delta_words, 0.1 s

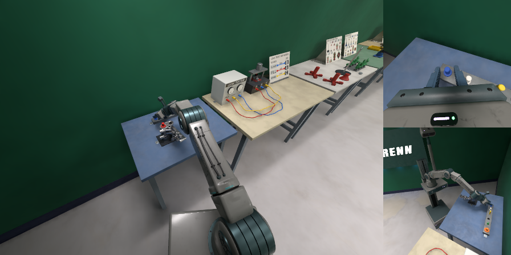R -257 656 792, -68 61 40, 51 0 86, 34. Camera 1526, 0 70 71, 100 0 0

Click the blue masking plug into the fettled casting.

R left 8 down 15 away 5 tipaway 0
